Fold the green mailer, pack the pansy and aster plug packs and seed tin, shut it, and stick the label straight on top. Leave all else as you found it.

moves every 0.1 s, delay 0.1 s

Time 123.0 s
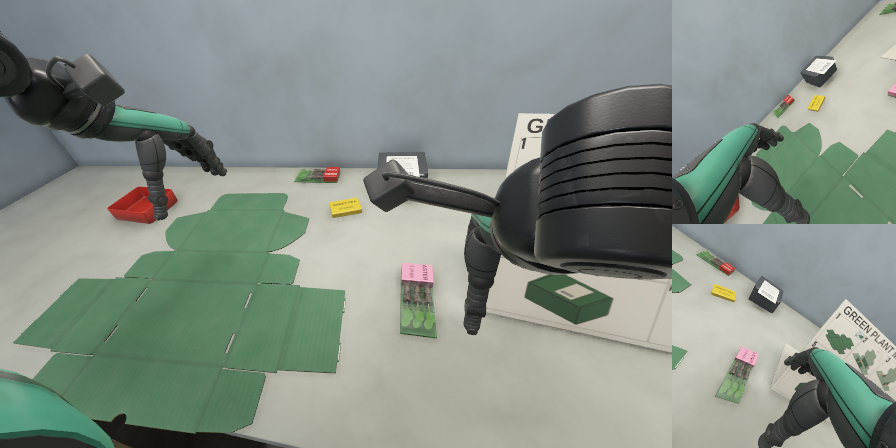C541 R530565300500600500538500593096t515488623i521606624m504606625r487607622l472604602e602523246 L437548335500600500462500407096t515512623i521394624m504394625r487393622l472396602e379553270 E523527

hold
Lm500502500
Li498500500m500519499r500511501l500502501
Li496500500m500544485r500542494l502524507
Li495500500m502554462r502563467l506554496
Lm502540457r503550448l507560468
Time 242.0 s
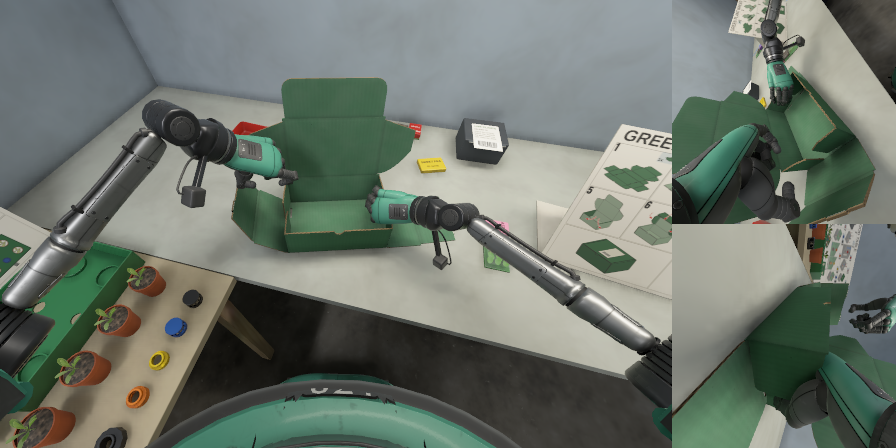C555 R522632358492563577401500490000t515536622i520548624m503548625r488548622l472548608e595581257 L460599348490596524402494483027t516482607i516424608m506457574r490460566l478461559e399576269 E501551

L484490495478497497500
L489494497485498498500
Rt503528487m500490494
hold
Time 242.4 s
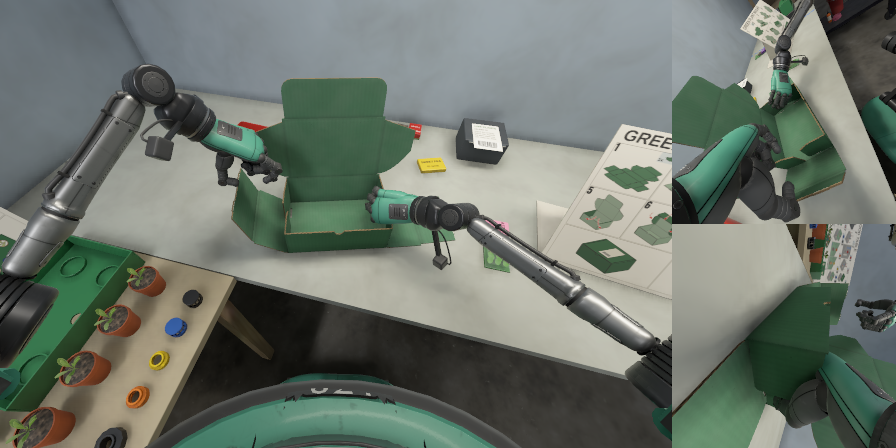C555 R522632358492563577401500490000t516536622i520548624m506548624r488548622l473548609e595581257 L455595345494600499402494481027t516482607i516424608m506457574r490460566l479461559e400573273 E501551

L501500501
Rm503489493
hold
hold
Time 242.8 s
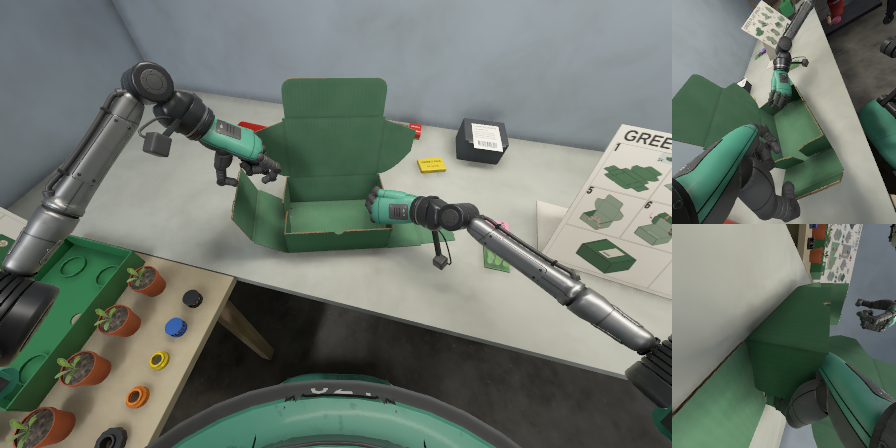C555 R522632358492563577401500490000t515536622i520548624m503548624r488548622l473548609e595581257 L455595345493600499402493481027t516482607i516424608m506457574r490460566l479461559e400573273 E501551

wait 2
Lt501501501i500499502m500500501
Lt502505508i500493510m499499512r500500503l500501501
Lt502514515i502482516m498488532r499499525l501503514
Lt498523515i503479513m498460546r497474550l499491538
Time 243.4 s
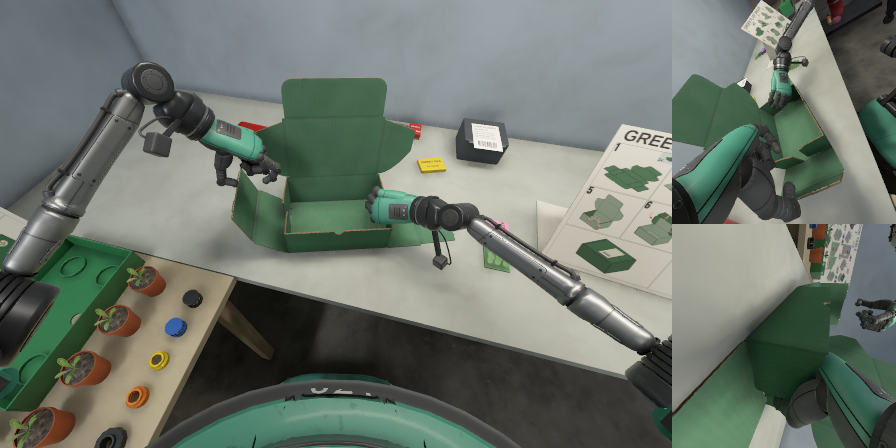C555 R522632358492563577401500490000t515536622i520548624m504548624r488548622l473548609e595581257 L455595345493600499402493481033t517486612i516418616m506457582r490460568l479462560e400573273 E501551

Lt499523508i504484506m499441536r497445550l495458546
Lt499514501i504493501m500458517r499442528l492433525
Lt499507499i502495499m500478501r500460505l492446503
Lm500490499r500482498l498476494
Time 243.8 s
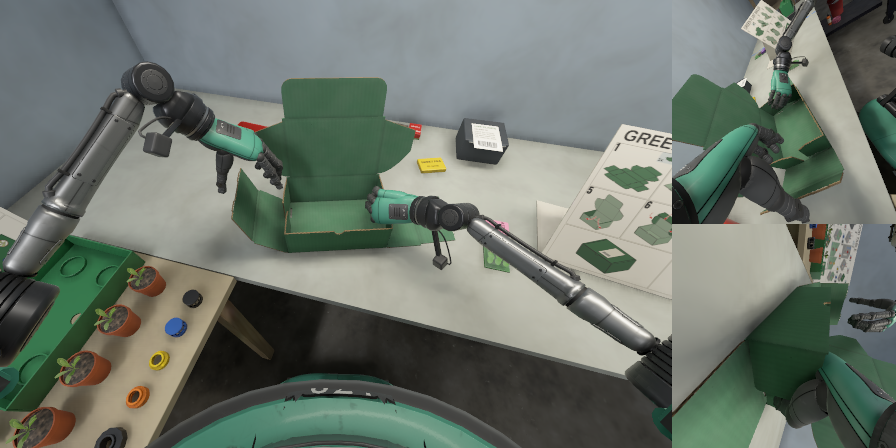C555 R522632358492563577401500490000t515536622i520548624m504548624r488548622l473548609e595581257 L455595345493600499402493481095t516510624i520398625m504402626r487406624l473410608e400573273 E501551

Lr500492498l500493496
Lt500498500i500501500m500501500r500499499l501498499
L487500501504501497500t500493501i500510501m500509500r500506500l501502501
R500504500 L467500502510502492500t500488501i500515501m500512500r500512500l501508504
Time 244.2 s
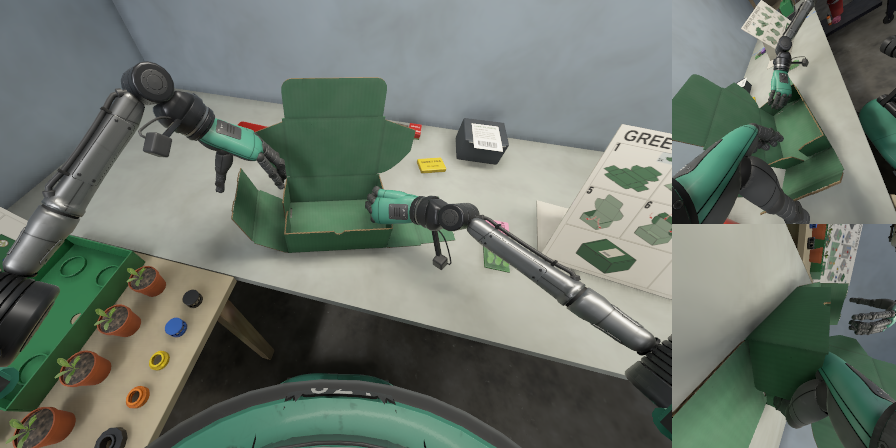C555 R522632358492563577401500490000t515536622i520548624m504548624r488548622l473548609e595581257 L454595345494600499402494481096t515511623i521396624m504397625r487395621l472396602e399573272 E501551

L451501502514502488500t500491501m500511500r500512500e476504463
R500504500500500499500 L446502502515502487500t500493500m500505500r500505500l500505503e480504462
R500505500 L450509502514502488500t500497500m500501500r500504500l500505502
R501505499499500499500 L457518503513502490500t500490500i500505500m500502500
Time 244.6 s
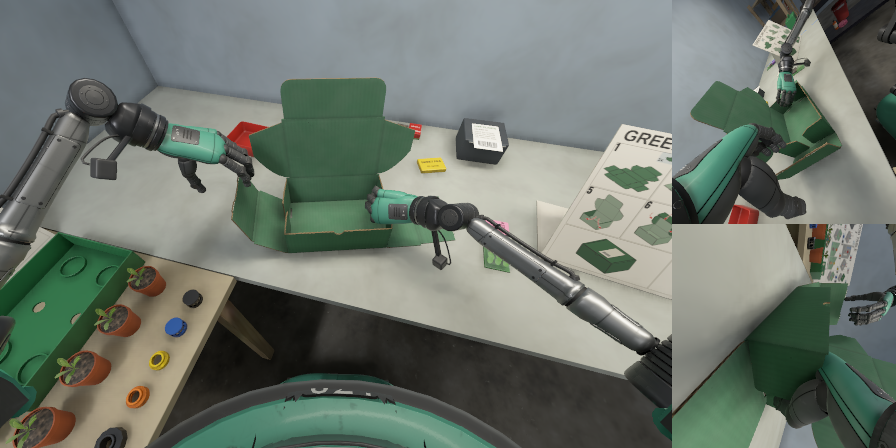C555 R523632358493563577401501490000t515536622i520548624m504548624r488548622l473548609e595581258 L436596346510598519402513485075t515499624i521410625m504409625r488407622l472404607e391575258 E501551

R501506499498500498500 L472532502509501494500t500498500i500501500m500501500l500501500
R501506499 L487543501m500502500l499498500
R500505499499500499500 L498537501t500502500
L501519501
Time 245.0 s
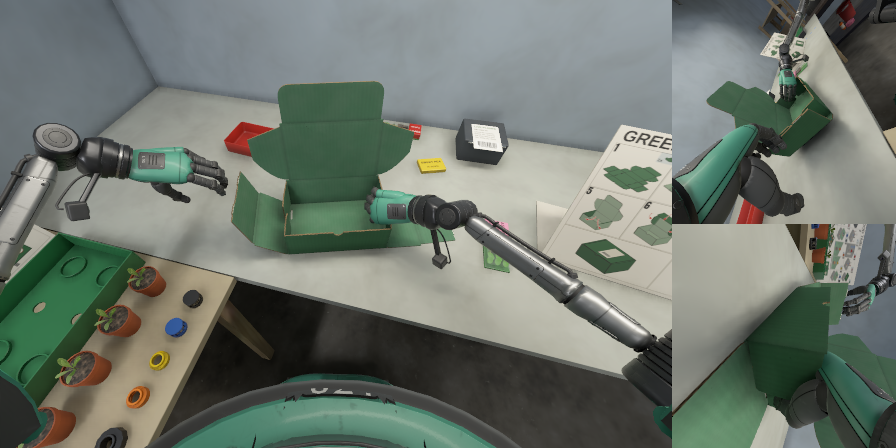C555 R522633358494565576401503490000t515536622i520548624m504548624r488548622l473548609e595581258 L426610347519594528403523488070t515496624i521411625m504410625r488409621l473409609e392579252 E501551

hold
L501500500500500500500
hold
L507498501
L517496502500501499500
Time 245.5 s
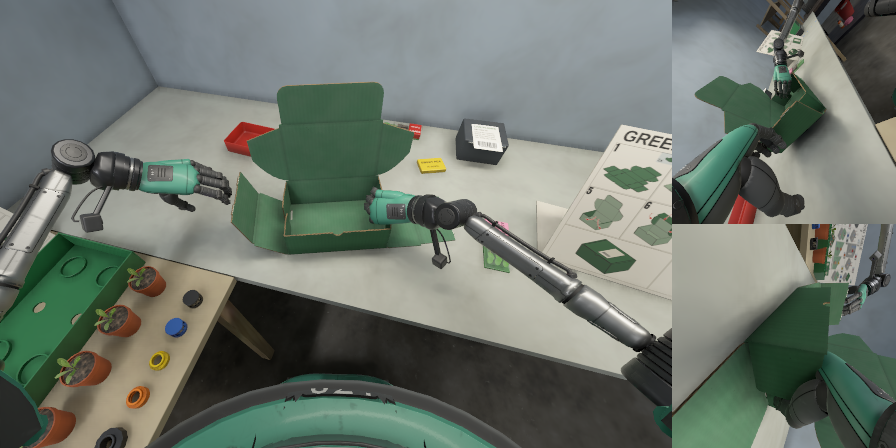C555 R522633358494565575401503490000t515536622i520548624m504548624r488548622l473548609e595581258 L426612347519594528403523488070t515496624i521411625m504410625r488409621l472408608e392579252 E501551

Rm501488492r500499500 L524495503500501498500
L527495503500500497500
R501505499 L527496503500500497500
L527497503500500497500
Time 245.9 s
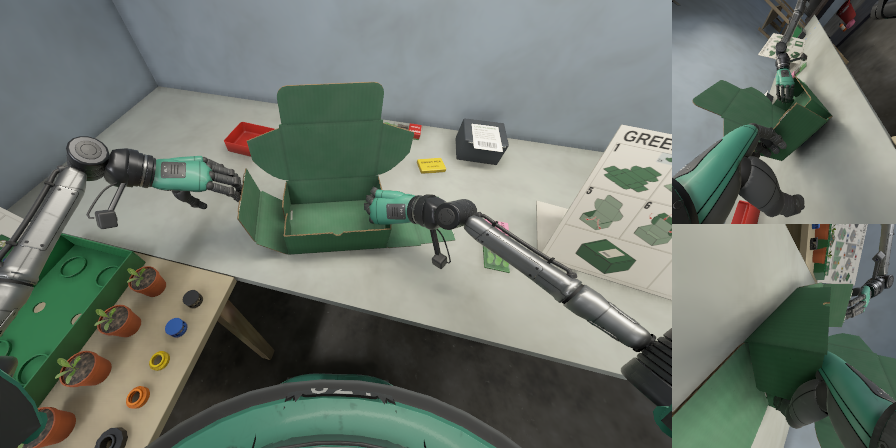C555 R522633358494565575401503490000t515536622i520548624m504547624r488548622l473548609e595581258 L436610348521593528404525489070t515496624i521411625m504411625r488409621l472408608e395581253 E501551

R501505499499500500500 L527497503501500498500
L527497502501500498500
L527498502500500497500m500499500
R501505499 L527498503500500497500
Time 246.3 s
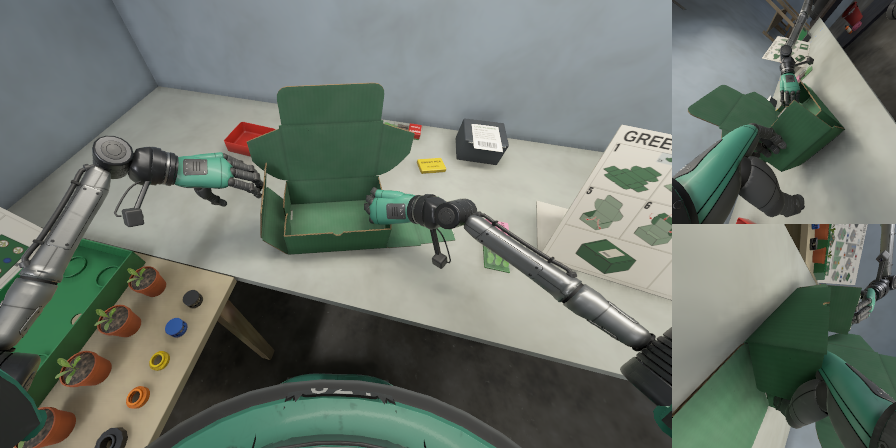C555 R522633358494566575401503490000t515536622i520548624m504547624r488548622l473548609e595581258 L447609349524593529405529489070t515496624i521411625m504411625r488409621l472408608e399584255 E501551

L527498503500500497500
R502505499499500500500 L526499502500500498500i500499500
L525503502501500498500
L524509502i501498500
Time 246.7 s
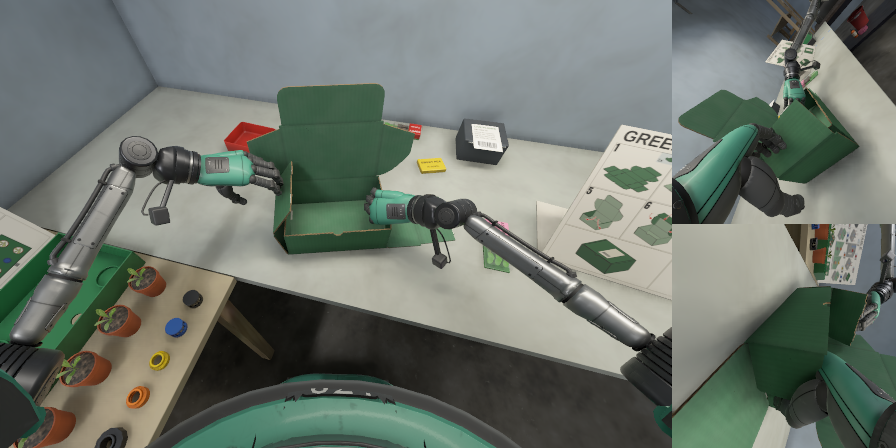C555 R522633357494567574401503490000t515536622i520548624m504547624r488548622l473548609e595581258 L458608350528592529406532489070t515496624i521412625m504410625r488409621l472408608e403586257 E501551

R501505499 L524514502500500499500
L524515502500500499500
L518511502500500499500
L509506501
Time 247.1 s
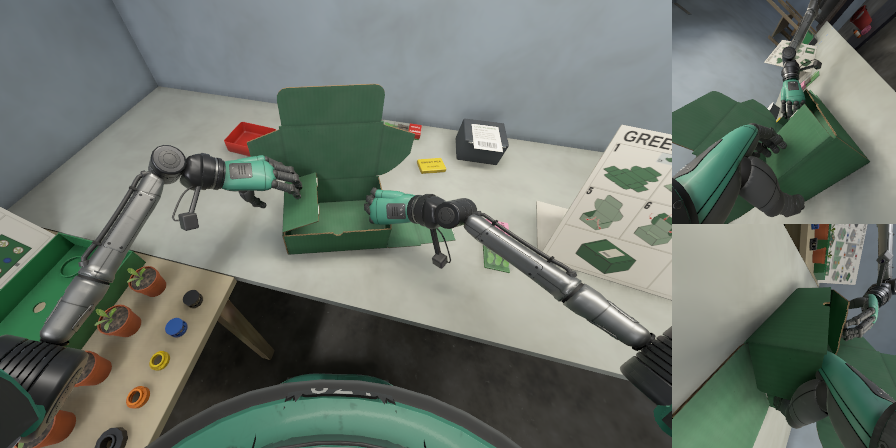C555 R522633358495567574401503490000t515536622i520548624m504547624r488548622l473548609e595581259 L467613350530591530407534489071t515496624i521411625m504410625r488409621l472408608e408588258 E501551

hold
hold
Lt500499500m500501500r500501500l500501501
L503502501t500494500i500505500m500505500r500505500l500508501
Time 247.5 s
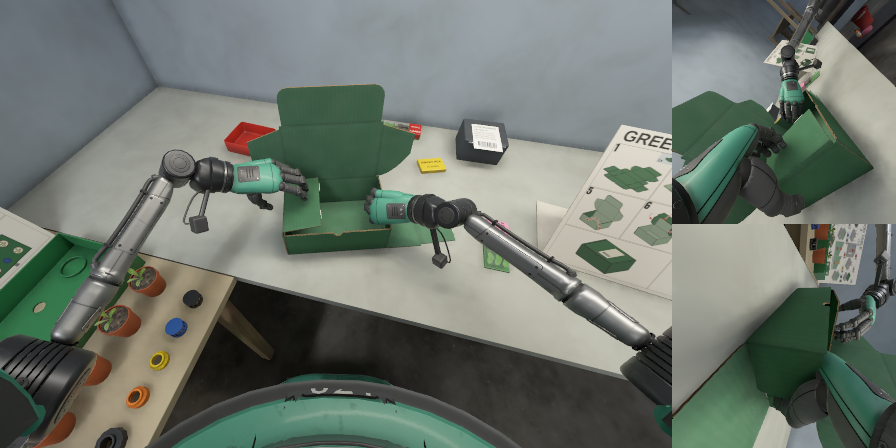C555 R522633358495567574401503490000t515536622i520548624m504547624r488548622l473548609e595581258 L469614350530591530407534489071t515496624i521410625m504410625r488410621l472408608e408588258 E501551

L506505502501500500500r500505500l501507501
L507506503502499500500t500495500i500506500m500505500r500505500
L507506503502499501500t500495500i500506500m500505500r500505500l500504500
L508506503t500495500i500506500m500505500r500505500
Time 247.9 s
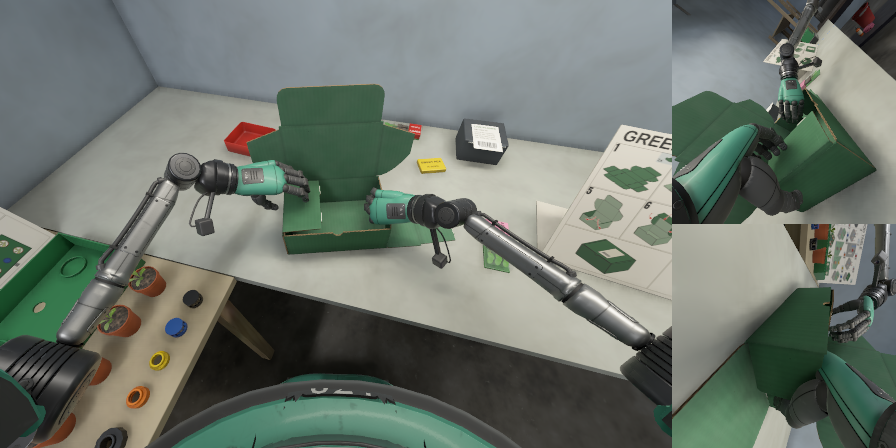C555 R522633358495567574401503490000t515535622i520548624m504547624r488548622l473548609e595581259 L471615351530590532407535489058t515489624i521416625m504416625r488416621l473416609e409589258 E501551

L507507503501500501500i500505500m500505500r500505500l500504500
L504509502501500505500t500496500i500505500m500505500r500505500l500504500
L501512501501500509500t500496500i500505500m500505500r500505500l500504500
L500513501500500512500t500501500i500499500m500505500r500505500l500504500
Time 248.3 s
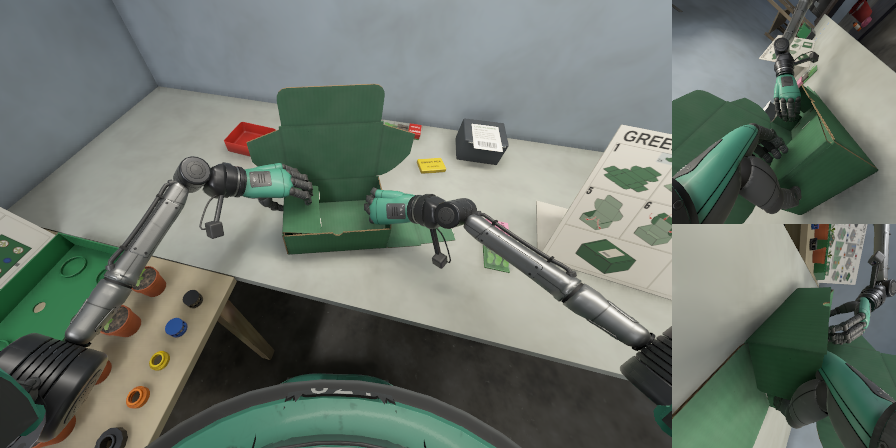C555 R522633358495567574401503490000t515536622i520548624m504547624r488548622l473548609e595581259 L472619352524591533405529490048t515485624i521422625m504423625r488423622l472422609e410589259 E501551

L500514501499499512500i500498500m500505500r500505500l500504500
L500514500499500511500t500501500i500500501m499500500r500504500
L500514500499500510500t500491500i500505500m500501500l500502500
L498513500498500509500
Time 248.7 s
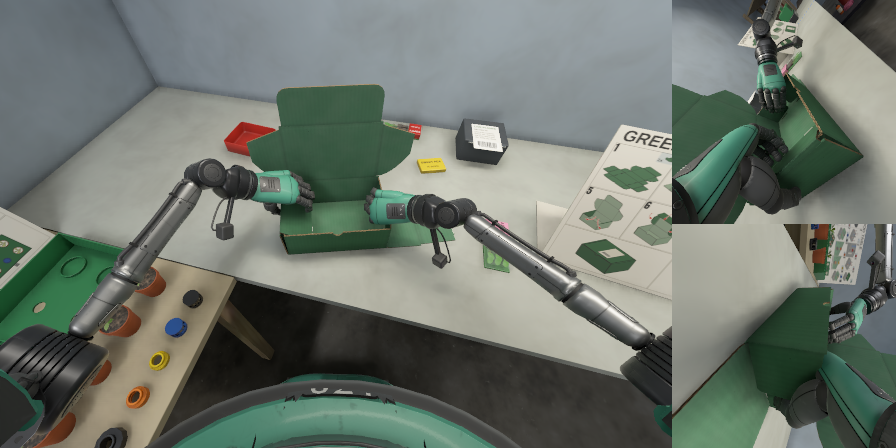C555 R522633358495567574401503490000t515535622i520548624m504547624r488548622l473548609e594581259 L472624352509594532402514489046t515484624i521422626m504425625r488428621l472426609e410588261 E501551

L498512500497500509500t500492499i500505499m500502499r500502500l500502500
L498512501497500508500t501494499i500505499m500504499r500503500l500503500
L498511501497500507500i500505500m500504500r500504500l500504500
L498509500497500505500
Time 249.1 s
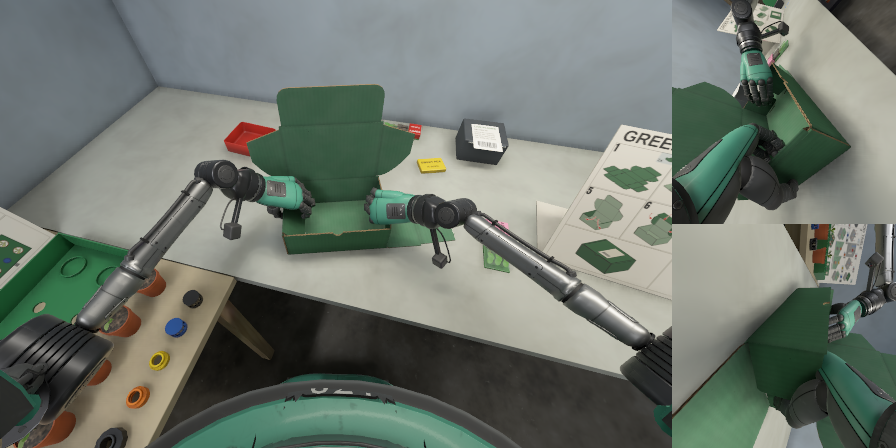C555 R522633357495567574401503490000t515536622i520548624m504547624r488548622l473548609e594581259 L470629352499596528401502489033t515476624i521427625m504428625r488431621l472429609e411588263 E501551

L497506501497500502500t500497500i500504500m500503500r500503500l500502500
L496505500r500501500l500502500
L496505500497500500500t500497500
L495506500497500500500t500496500i500505500m500504500r500501500l500502500
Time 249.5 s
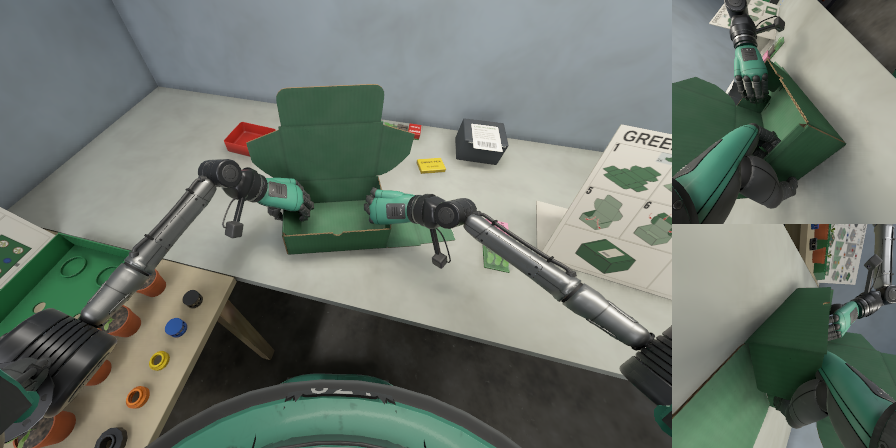C555 R522633358495567574401503490000t515535622i520548624m504547624r488548622l473548609e594581259 L470630352497597525401500489029t516473624i521429625m504430625r488432622l472432609e411587265 E501551

L496506501497500500500t500495499l500502500
L496505501t500494498i500506499m500505499l500503500
Lt500493498i500507498m500506499l500503500
Rt504527488m501489493r500498499 Lr500502499
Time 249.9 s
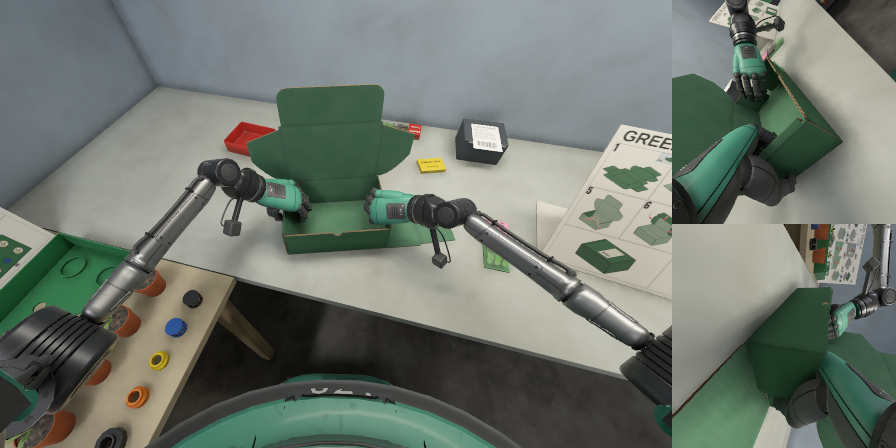C555 R522633358495567574401503490000t515535622i520548624m504547624r488548622l473548609e594581259 L469632352498597523401500489021t516468622i521432625m504432625r488433622l472435609e412587265 E501551

Lt501494499i500507499
Lt501493498i500507499m501505499
Lt501491498i500508499m501506499l500501500
L499501500t501490497i500508498m500507498
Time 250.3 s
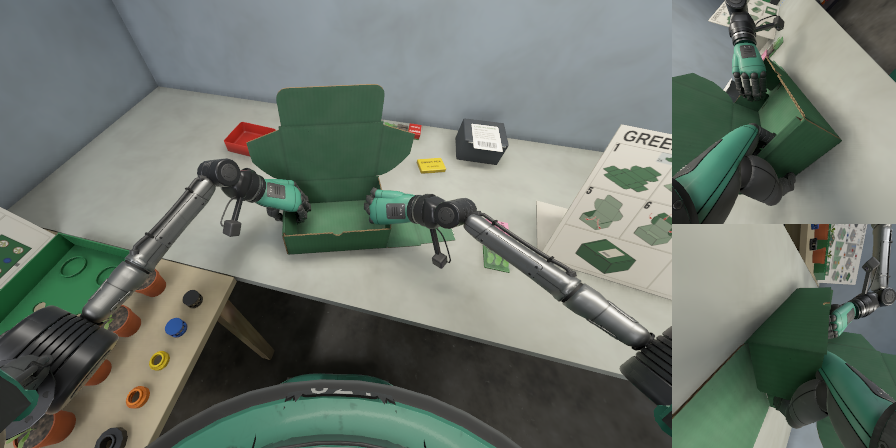C555 R522633357495567574401503490000t515535622i520548624m504547624r487548622l473548609e594581259 L469632352497597523401500489017t516466622i521434625m504434625r488434621l472436609e412587265 E501551

Lt501489497i500509498l501502500
Lt501488496i499509497m500507498
Lt502487496i499510497m501508498
Lt502486495r500501500l500501500
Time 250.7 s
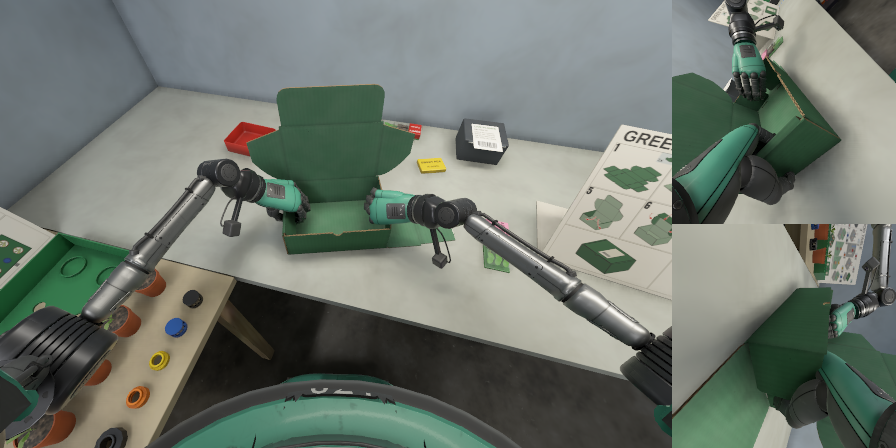C555 R522633357495567574401503490000t515535622i520548624m504547624r487548622l473548609e595581259 L469632352497597523401500489015t515465622i521435625m504435625r488434621l473437610e412587265 E501551

Lt502485495i500510497
Lt502484494i500511497m500508497l500501500
Lt502483494i500511497m500509497r500501500
Lt503482494i500512497l500502500
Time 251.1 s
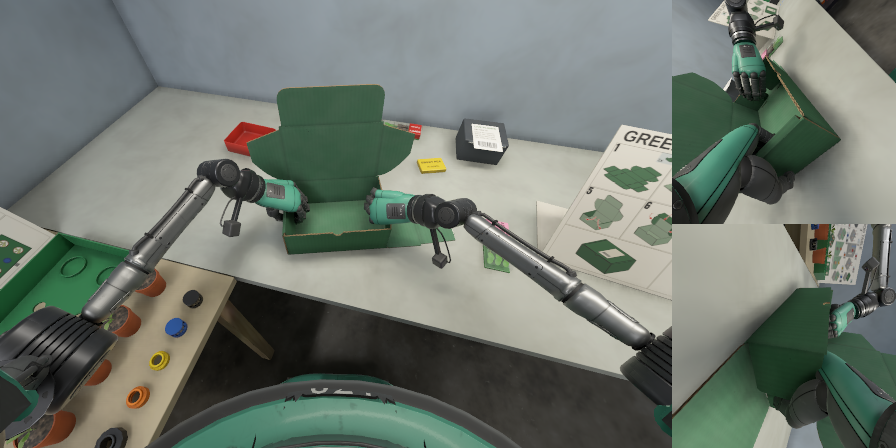C555 R522633357495567574401503490000t515535622i520548624m504547624r487548622l473548609e595581258 L468632352497597523401500489012t515464622i521437625m504437625r488435621l473438610e412587265 E501551

Lr500501500
Lt503480493i499512496m500509497r500501500l500503499
Lt503479491i499513495m500510496r500502500l501503499
Lt503477490i499515495m501511496
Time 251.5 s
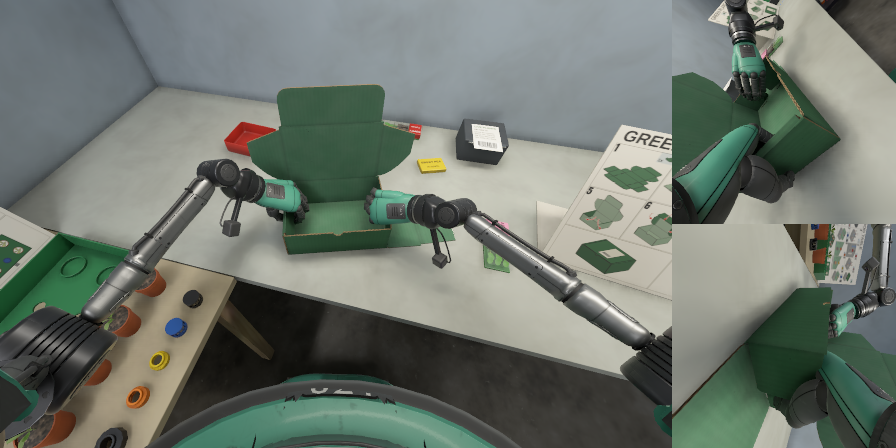C555 R522633357495567574401503489000t515535622i520548624m504547624r487548622l473548609e595581258 L468632352497597523401500489010t515464622i521438625m504438625r488437621l472440609e412587265 E501551

Lt504476489m501511496r500502500
Lt504475489r500502500
Lt504475489i499514495r500502500
Lt504474488i499515494m500510495r500503499
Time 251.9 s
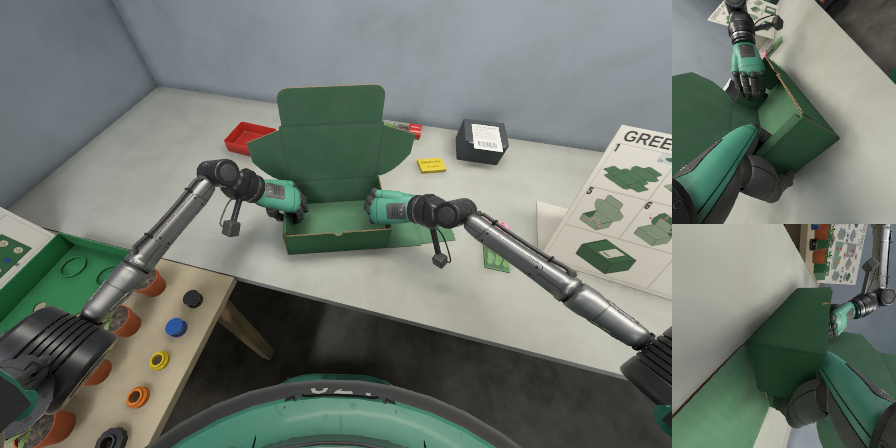C555 R522633357494567574401503489000t515535622i520548624m504547624r487548622l473548609e595581258 L468632352497597522401500489008t516462622i521440625m504439625r488438621l473440609e412587265 E501551

hold
hold
L502500501501500500500
L502499501507500500500t504479491i500512495m501509496
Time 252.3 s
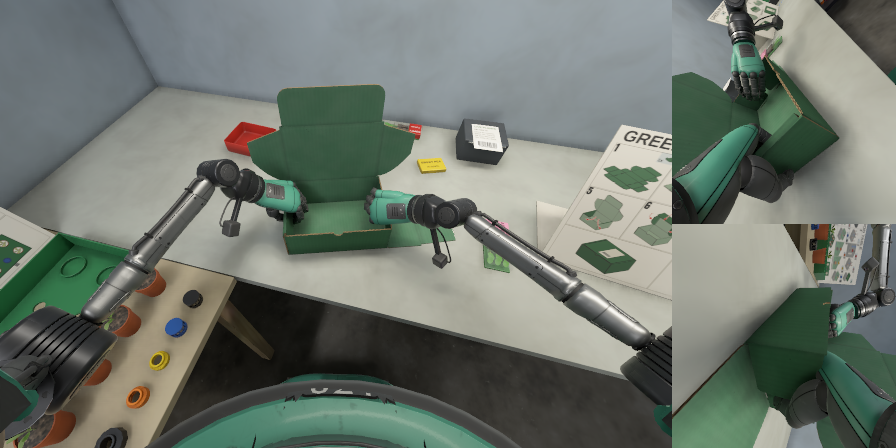C555 R522633357494567574401503489000t515535622i520548624m504547624r487548622l473548609e595581258 L468632352497597523401499489007t515462622i520440625m503440625r487439621l473440609e412587265 E501551

L502498500514500501500t503484494i500509497m501508497r500501500
L502497500519501501500t503487495i500508497m501507497l500501500
L502496500520501501500t502489496i500506498m500506497
L501497500519501501500t502490497i500505498
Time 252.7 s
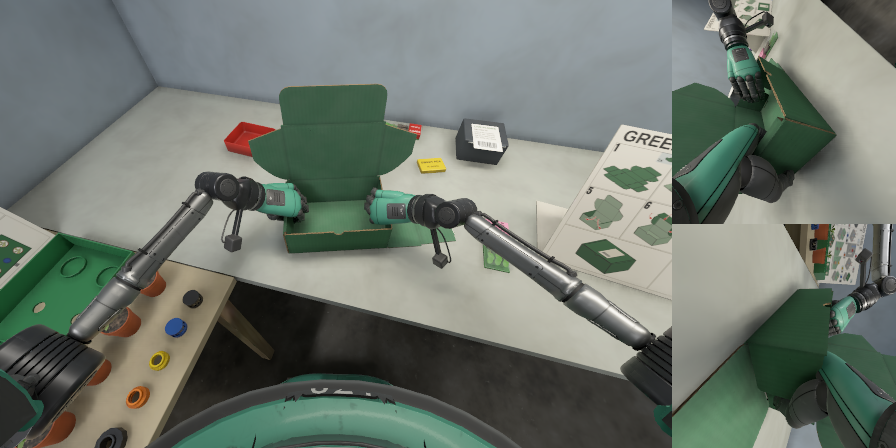C555 R522633358494567574401503489000t515536622i520548624m504547624r487547622l473548609e595581258 L469631352496590544400500490008t516463622i521440625m504440625r487439621l473440609e408589257 E501551

L501497500519501502500t502491497
L501497500519501502500i500504499m500504498
L500498500519501502500t500489497i500505499m500505499
L500498500518501501500t498490497i500504499m500504499
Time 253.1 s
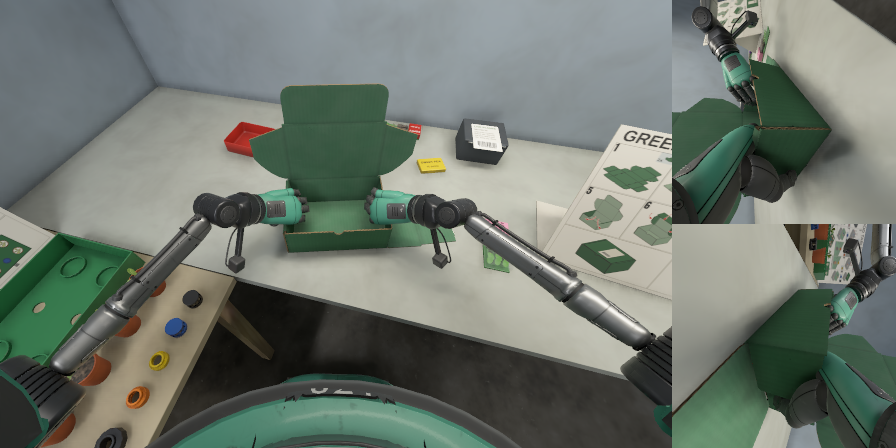C555 R522633357494567574401503490000t515536622i520548624m504547624r487547622l473548609e595581258 L469629353494576565400500491009t518464623i521440625m504441625r487440621l473441609e406590249 E501551

L501499500517501501500t497491497i499504499
L501502500512501501500t497490497
L500507499t497488497
L500509499t497488496i500504499m501504499
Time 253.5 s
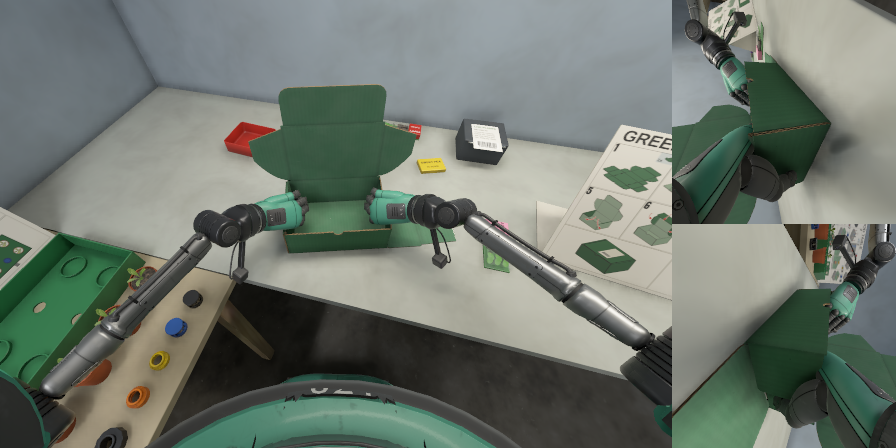C555 R522634358495567574401503490000t515536622i520548624m504547624r487547622l473548609e594581259 L469628354493565575400500491008t518465624i521441625m503442625r487440621l473441609e405591245 E501551

hold
Rt502527488i499485492r500499500
Lt497488496i500503499
Lt497484494i500504498m500504498l500501500
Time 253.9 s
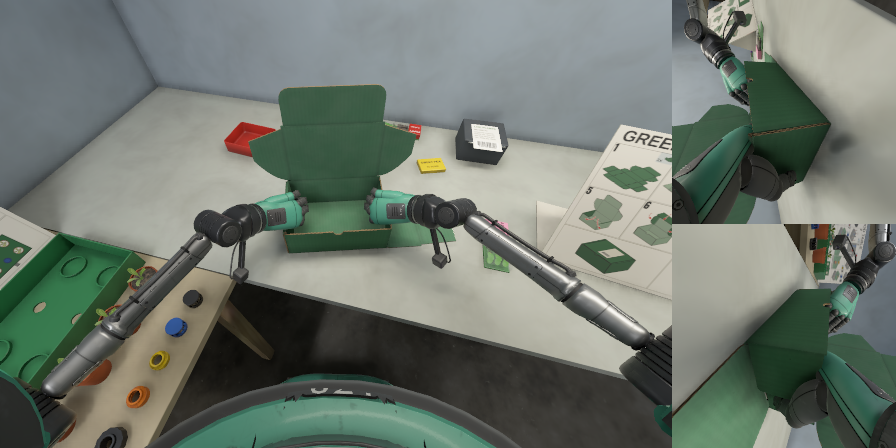C555 R522633358495567574401503490000t515536622i521548624m504547624r487547622l473548609e594581259 L469628354493566575400500491007t518465624i521442625m504442625r487440621l473441609e405591246 E501551

Ri498486492 Lt499474488i499510496m500507496r500502500
Lt500468484i499513495m500509496l500502500
Lt501468484i499513495r500502499
Lr501503499
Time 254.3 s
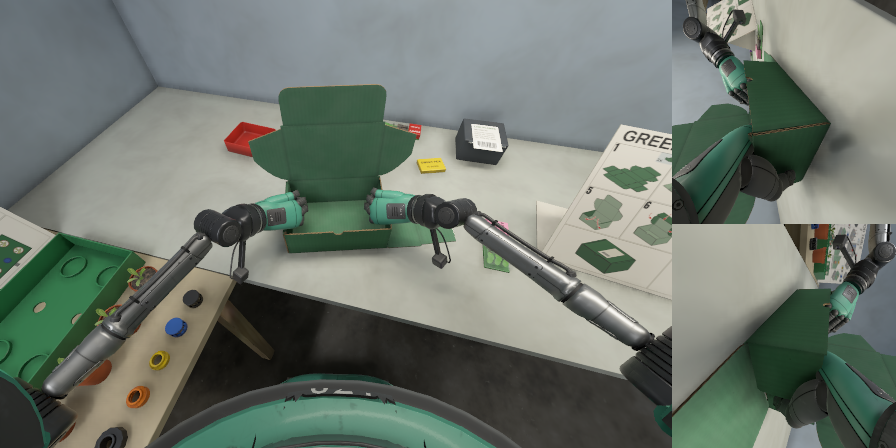C555 R522633358495567574401503490000t515536622i521548623m504547624r487547622l473548609e594581259 L468628354492566574401499490004t517463623i520444624m504444624r487442620l473443609e406591245 E501551

L501510499m501508496l500502500
L501511499r500501500
L501512499t503469484i500514494r500501500
L500514499l500502499
L500515499
L500517499
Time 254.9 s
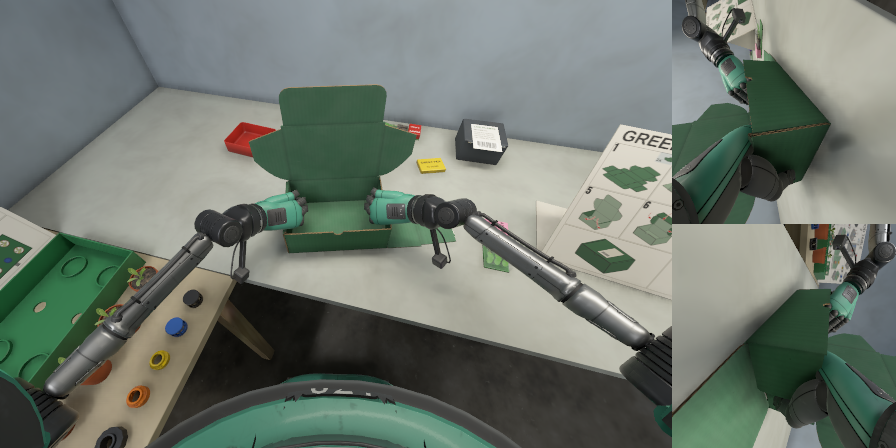C555 R522634358495567574401503490000t515536622i521548623m504547624r487547622l473548609e594581259 L468628354492566574401500490003t517463623i521445624m504444624r488443620l472444609e406591246 E501551

hold
hold
hold
L500518499t502472487i499512495m500507497
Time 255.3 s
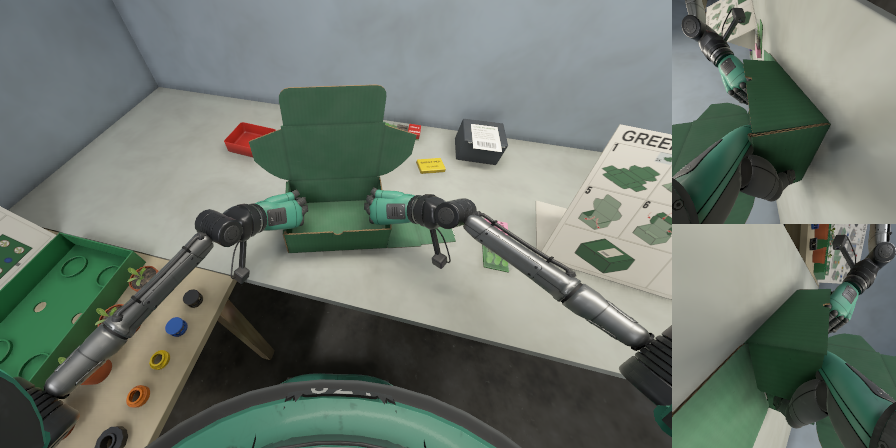C555 R522634358495567574401503490000t515536622i521548623m504547624r487547622l473548609e594581259 L468628354492566574401500490003t517463623i521445624m504444624r488443620l472444609e406591246 E501551

L500519499t501480491i499508497m500505498
L500520499t500485494i499505498m500503499r500500501l500501500
L500521499t500488496i499503499r500499501
Lt500490497i500502499m500502499
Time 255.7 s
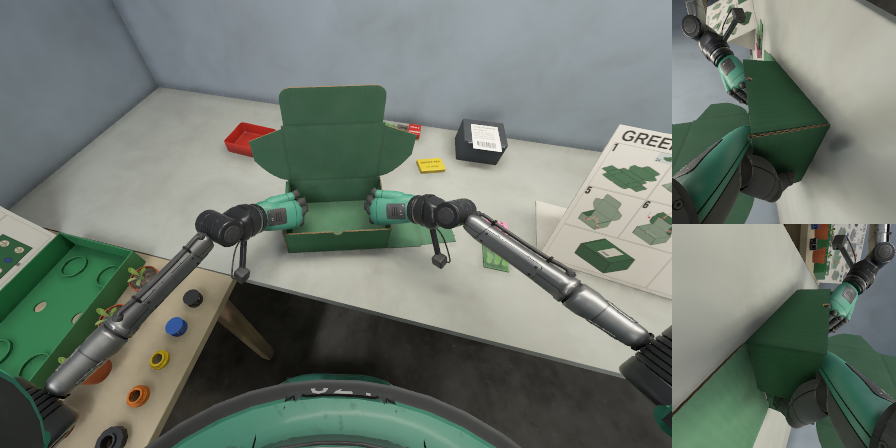C555 R522634358495567574401503490000t515536622i521548623m504547624r487547622l473548609e594581259 L468629354492567574401500490005t515464623i521445624m504444624r488442621l472444609e406591246 E501551

Lt501492498i500501500m500501500
L499519499t501493498i500500501
Lt501493498
Lt501494499i500499500
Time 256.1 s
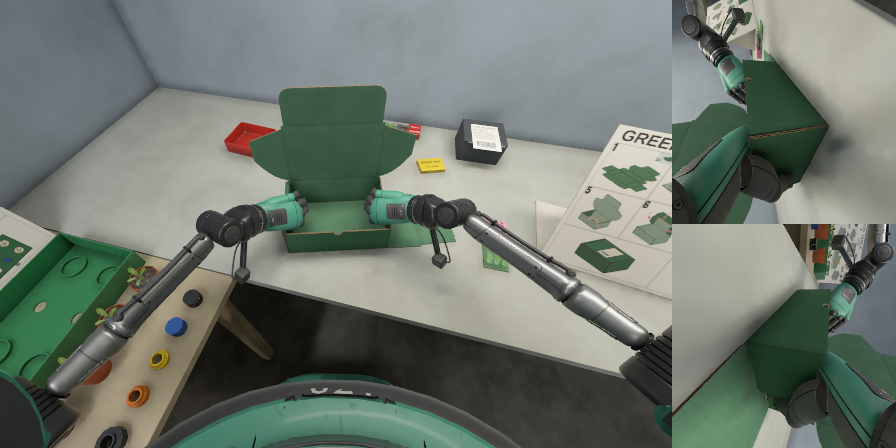C555 R522634358495567574401503490000t515536622i521548623m504547624r487547622l473548609e594581259 L469629354493567574401500490006t514466624i521444625m504444625r488442621l472444609e406591246 E501551

hold
Lt501496499m501500500
L499517499t501498499m501500500
Rr501498499 L499516499t500500499m500499500l500499500
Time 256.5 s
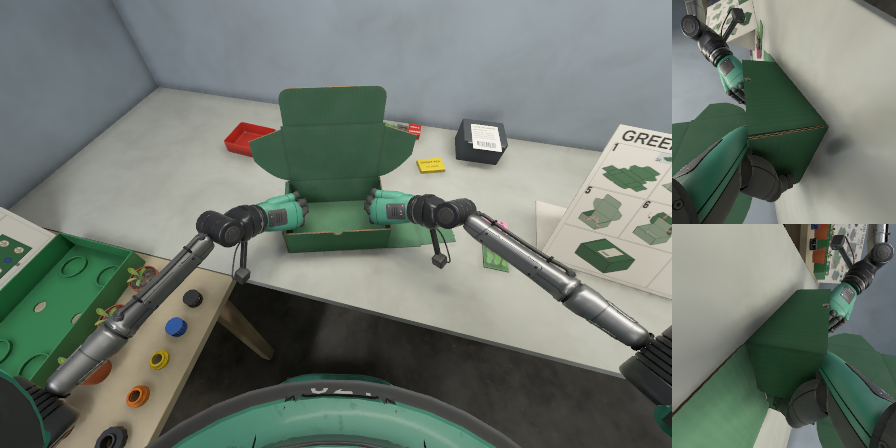C555 R522634358495567574401503490000t515536622i521548623m504547624r487547622l473548609e594581259 L469629354493567574401500490008t514467624i521443624m505444625r488442621l472445609e406591246 E501551

L498515499t500501500i500499501m499498500r500498500l500498500
L498514499t500501500i500498501m499497500r500497500l500497500
L498509499t500502500i500497500m500497500r500497500l500497500e498501494
L498504499t501505500i500494500m500494500r500494500l500494500e498501494
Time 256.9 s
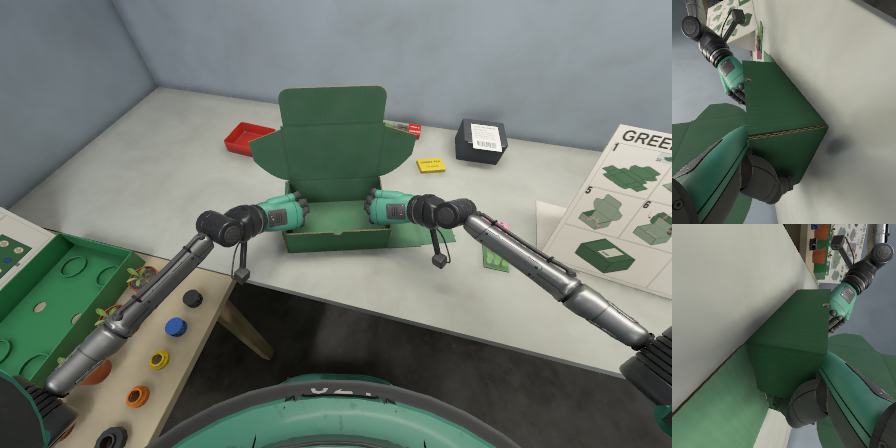C555 R522633358495567574401503490000t515536622i521548623m504547624r488547622l473548609e594581259 L469629354493567574400500491012t513469624i521441625m504441625r488439621l472442609e406591246 E501551

L499496500t501509500i500489500m500490500r500491500l500487500
L500490500t501506500r500492500
L500490500m500494500l500492500
hold
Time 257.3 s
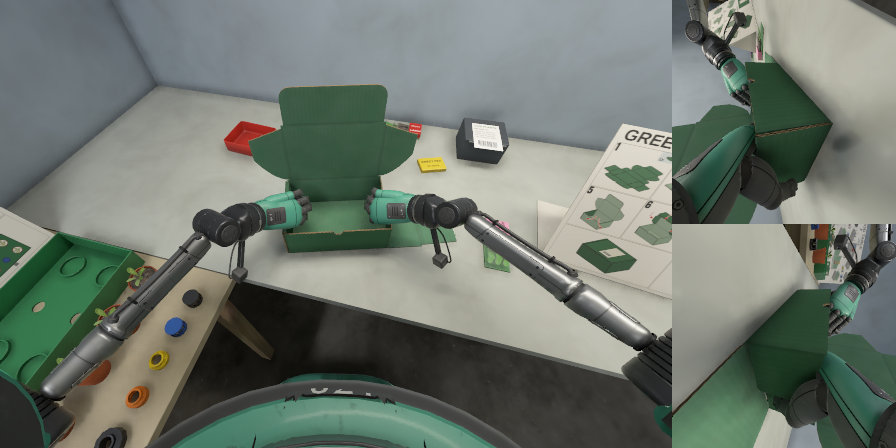C555 R522633357495567574401504490000t515536622i521548623m504547623r488547622l473548609e595581258 L469625353494565576400500492030t514476624i521431625m504431625r488430621l472429609e405591245 E501551

hold
Lm500500501
hold
hold
R500504501t501515495i499492496m501494497 L501498501t500506501i500494500m500494500r500494500l501494500
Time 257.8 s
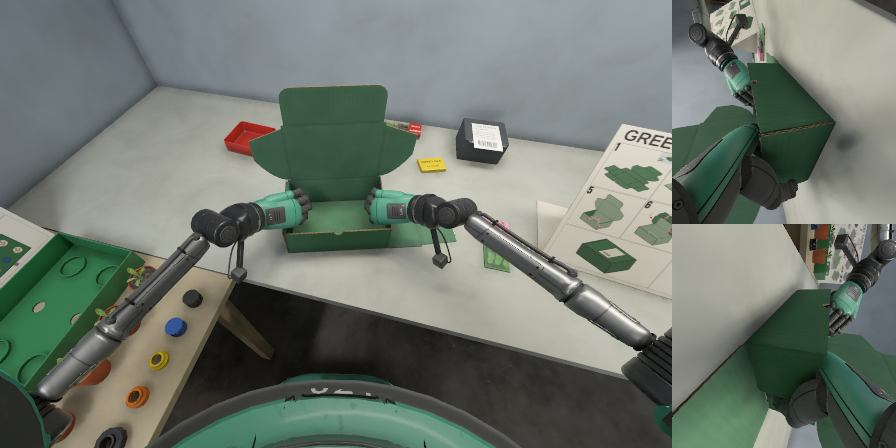C555 R522633357495567574401503490000t515536622i521548623m504547623r488547622l473548609e595581258 L469625353494564577400500492031t515476624i521431625m504430626r488430621l472428609e405591244 E501551

R500503501t500501500i500499500m500499500r500499500 L501496502500501500500t500512501i500488501m500488500r500488500l501491500
R500502501t500499500i500501500m500501500r500501500l500501500 L501494502t500512500i500488500m500488500r500488500l500489500
R500502501t500499500i500502500m500502500r500502500l500502500 L501494502
R500501501t500499500i500502500m500502500r500503500l500503500 L501494502499501500500l500496500
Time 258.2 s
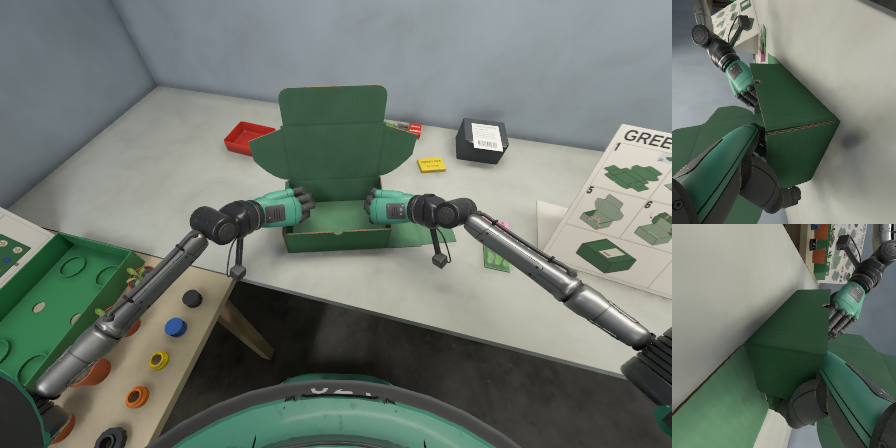C555 R522633357495567574401503490001t516533623i521550624m504548624r488548622l473549608e595581258 L469623354495564577400500493055t514488624i521418625m504418626r488417621l472416609e404590245 E501551

R499500501t500498500i500503500m500503500r500504500l500503500 L501493501l500498500
R499498500t500492500i500511500m500512500r500510500l499510500 L501489500496500500500
R499496500t499486501i500517501m500520501r500520500l499519501 L501484500492498499500
R500495500t499483501i500519501m500523501r500522500l499524501 L502479500488497499500
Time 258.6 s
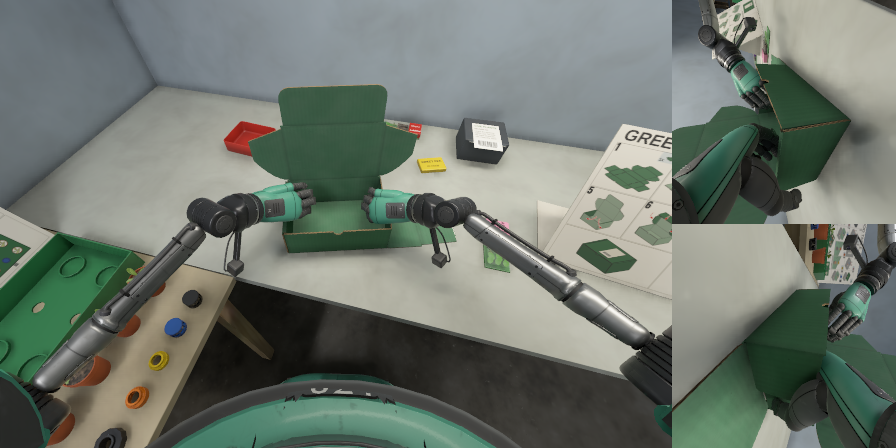C555 R522633357495567574401503490020t515525623i521560624m503561624r488559622l472560609e595581258 L470619353495568573400500493057t514489624i521417625m504417626r488417621l472414609e404590247 E501551

R500493500t500484501i500519501r500521500l500519501 L504476499486496498500
R500489499t500491501i500513501m500512501r500513500l500513500 L506477498485494498500
R500483499t500498500l501508499 L510481498484493497500e516502519
R500475498t500502500 L516487497483491496500
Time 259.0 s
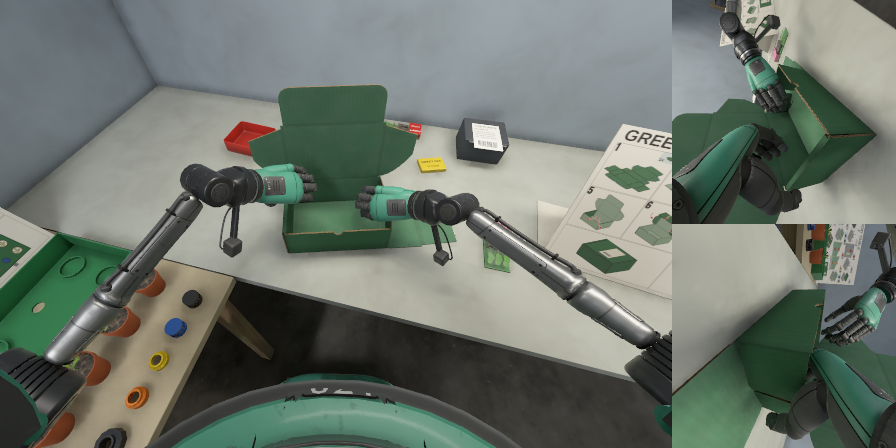C555 R522628357494567574401503490053t515511625i521579626m503579626r488580622l472581610e596580258 L472611352492582557401501485057t515489624i521417625m504417626r488417621l472414609e408589255 E501551

R500468498 L522493497483489495500
R500465498 L525495496483488495500
R500467498 L523496496484488495500
R500479498m501500500 L514497498490492497500
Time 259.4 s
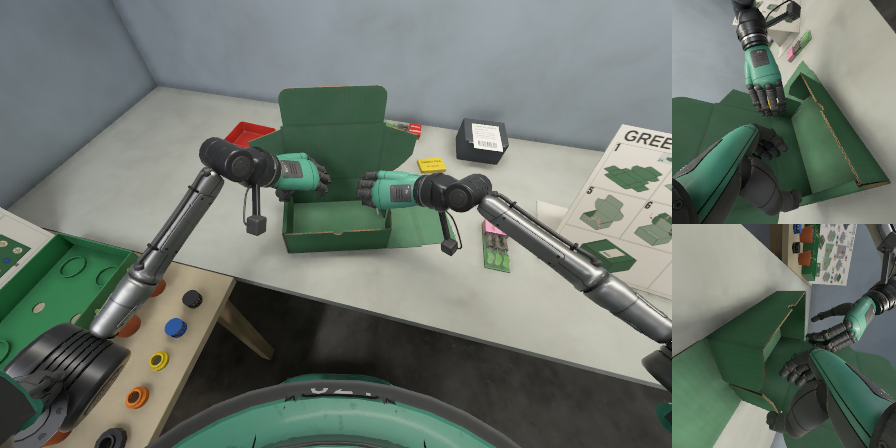C555 R522615356495567574401503490052t515513624i521580626m503580626r488580622l473583609e599577259 L481609350491594534405502469057t515489624i521417625m504417626r488417621l472414609e418591262 E501551

R499492499 L505499499496497498500
hold
hold
L500500500
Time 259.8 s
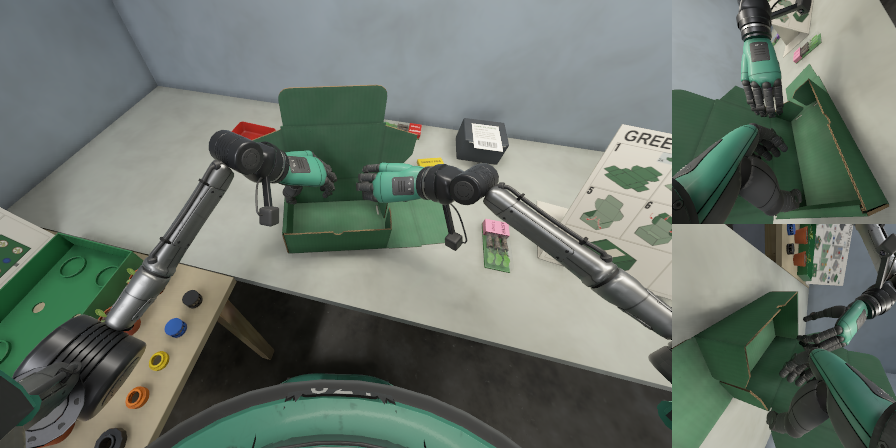C555 R522613356495567574401503490052t515513624i521580626m504580626r488580622l473583609e600576259 L482608349492595531406503466057t515489624i521417625m504417626r488417621l472414609e419591263 E501551

hold
R501499499
L500499499
hold
hold
